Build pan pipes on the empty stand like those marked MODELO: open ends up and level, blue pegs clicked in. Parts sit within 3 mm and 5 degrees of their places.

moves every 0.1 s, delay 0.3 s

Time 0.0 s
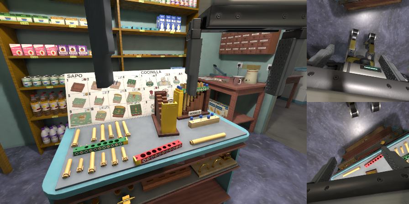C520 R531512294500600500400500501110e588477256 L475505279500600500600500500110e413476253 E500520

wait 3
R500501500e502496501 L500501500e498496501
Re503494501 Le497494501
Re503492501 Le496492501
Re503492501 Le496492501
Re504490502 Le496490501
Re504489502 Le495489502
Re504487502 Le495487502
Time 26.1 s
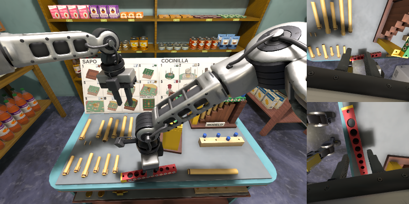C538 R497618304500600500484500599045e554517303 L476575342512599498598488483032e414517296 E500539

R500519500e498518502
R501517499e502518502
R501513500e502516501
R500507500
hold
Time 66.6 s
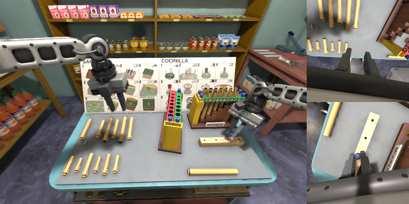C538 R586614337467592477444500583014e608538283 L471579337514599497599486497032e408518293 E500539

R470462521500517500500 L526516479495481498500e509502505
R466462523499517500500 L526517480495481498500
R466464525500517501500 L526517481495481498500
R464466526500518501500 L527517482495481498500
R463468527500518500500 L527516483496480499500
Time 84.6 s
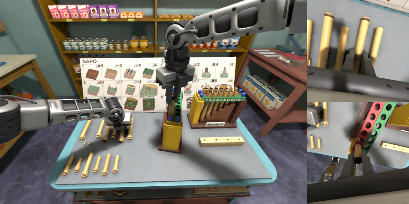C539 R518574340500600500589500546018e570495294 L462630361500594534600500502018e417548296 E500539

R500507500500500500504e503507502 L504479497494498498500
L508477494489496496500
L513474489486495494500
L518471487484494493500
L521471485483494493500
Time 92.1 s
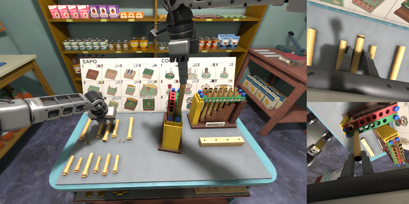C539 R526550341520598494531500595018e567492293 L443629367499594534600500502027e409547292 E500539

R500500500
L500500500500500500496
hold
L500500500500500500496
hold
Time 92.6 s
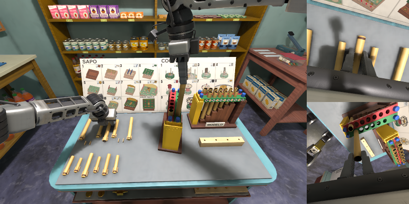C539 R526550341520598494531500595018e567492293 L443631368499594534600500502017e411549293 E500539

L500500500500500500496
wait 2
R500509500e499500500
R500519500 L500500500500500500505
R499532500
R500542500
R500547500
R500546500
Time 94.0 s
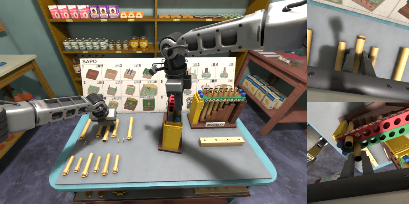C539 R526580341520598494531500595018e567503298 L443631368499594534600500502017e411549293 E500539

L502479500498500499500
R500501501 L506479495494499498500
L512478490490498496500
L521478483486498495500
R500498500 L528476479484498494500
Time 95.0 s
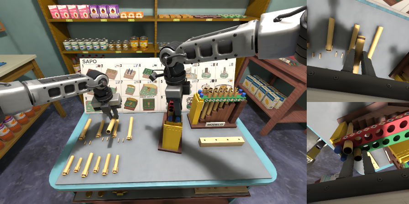C539 R526583341520598494531500595022e567506299 L457610357509599505599491508017e412540295 E500539

R479473477515502505500 L535476474483497494500
R474475471516503505500 L535476474483497494500
R472476468516503505500 L535476474483498494500
R471477467516502505500 L535476475483498494500
R472477467516502505500 L535476475483498493500e518499505
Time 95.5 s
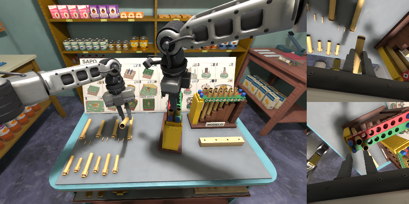C538 R519569333514598513534483593028e571493293 L476597343521595475597483517017e420538299 E500539

R473477468516503505500 L534476475483498493500e517500504
R474478470515503505500 L532477477485497494500e514501503
R480483476511502504500 L525482482488498496500
R487489485507501503500 L516488489492499497500
R494495494 L508495495
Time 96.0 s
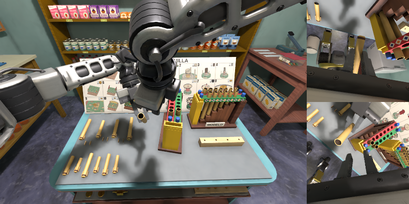C538 R504556316507591542540459582028e566477281 L495584329533579448594478527017e430537302 E500539

R498499498501500500500
L500500500499500500500
hold
L500500500500500500500
hold
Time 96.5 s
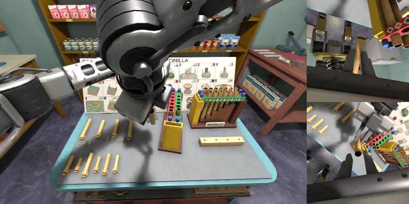C539 R499552310504586550543453577028e561471275 L501579325537572441593478531017e434538303 E500539

hold
R500507504
R501513509e496503504
R501516510500500501500
R501515509
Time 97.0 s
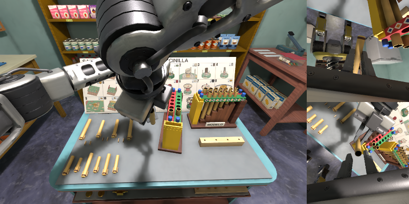C538 R499552310504586550543453577028e561471275 L501579325537572441593478531017e434538303 E500539

R501510505 L500500500
hold
hold
R500500499500500500496
R500500500
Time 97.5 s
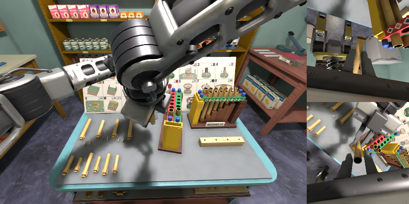C539 R500559314503586550543453577028e559473278 L501579325537572441593478531017e434538303 E500539

R500500500500500500496
hold
R500500500500500500496
hold
R500500500500500500496
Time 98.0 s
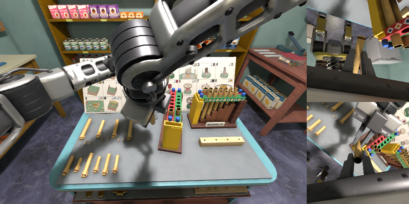C539 R500559314503586550543453577020e559473278 L501579325537572441593478531017e434538303 E500539

hold
R500500500500500500496 L500500500500500500510
hold
R500500500500500500505
hold
L500499501
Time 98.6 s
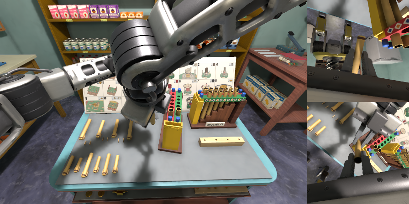C538 R500559314503586550543453577017e559473278 L501579325537572441593478531027e434538303 E500539

L497494505
R501499501 L494489509501500500500
R502496506499502501500 L491489513503501501500
R505492513497505501500 L489495515506502503503
R509486523494509502500 L485509518510503506500
R511481531492512504500 L481524521514504507500
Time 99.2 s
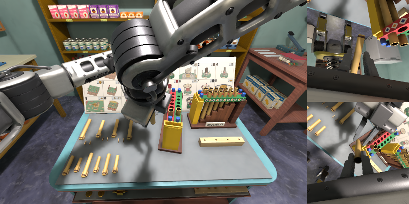C538 R500558315503586550544453577017e559473278 L499576328537573442593478530027e434536303 E500539

R513479534491514505500 L479535522516504507500
R514479534491515505500 L478541522516504508500
R514481533491515504500 L478543522516505508500
R514482532491514504500 L478543522516505508500
R514485529491514505500 L478543521516504508500
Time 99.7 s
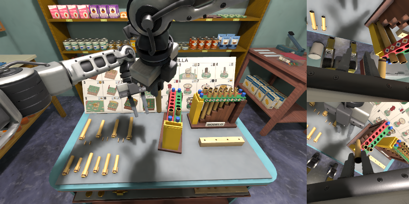C539 R505549329507593537562467572017e565477282 L490587338524588458596483520030e434534303 E500539

R514488526491515505500 L478542522516504508500
R514495519492514504500 L479541521516504508500
R514503512492513503500 L480538520515504507500
R515512504492514504500 L485529515511503505500
R514518500492514504500 L490518511508502504500
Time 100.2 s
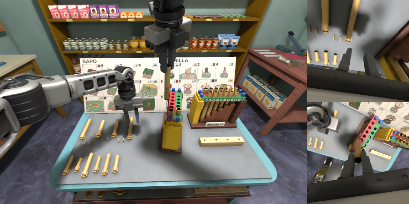C539 R514541345505599516583487554017e565485289 L477612351506599488600495507030e431541302 E500539

R509519498493512504500 L495509505
R504517499494509503500
R501514499496505501500e500504502
R500511499499502500500
R499506499
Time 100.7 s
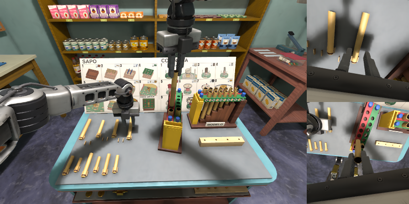C539 R519549346501600502593498536017e568490292 L472621356500600500600500503030e431545301 E500539

hold
hold
R500501500500500501500 L500507500
R500502500 L500514500
R501504501 L500518500
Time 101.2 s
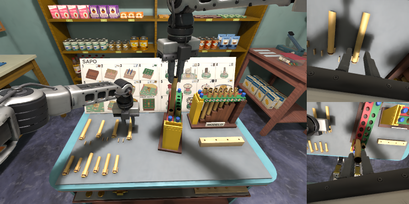C539 R519553346500600500594499533017e568492293 L472621356500600500600500503030e431545301 E500539

R500505501 L500519500
R500504500 L500516500
L500512500500500500496
L500507500
L500503500500500500496
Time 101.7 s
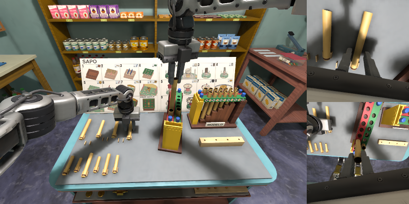C539 R519555346499600500594500533017e569493293 L472629356500600500600500503030e433549301 E500539

L500501500
L500500500500500500496
L500500500
L500500500500500500496
hold
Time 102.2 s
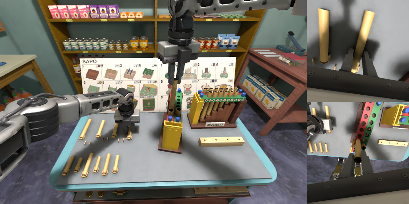C539 R519555346500600500594500533017e569493293 L472632356500600500600500503018e435551300 E500539

R500502500 L500500500500500500496
R500509500
R500518500 L500500500500500500496
R500530500
R500538500
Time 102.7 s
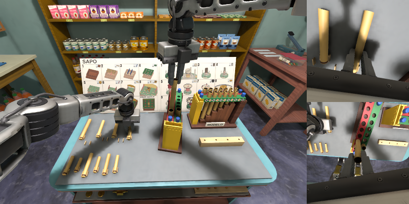C538 R519556346499600501594500533017e569493293 L472632356500600500600500503017e435551300 E500539

R500542500
R500541500
R500535500
R500526500
R500517500
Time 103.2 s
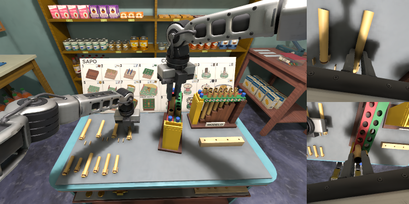C539 R519574346500600500594500533017e570499296 L472632356500600500600500503016e435551300 E500539

R500510500500500500510
R500505500500500500504
L500497500
L500489500
L500481500
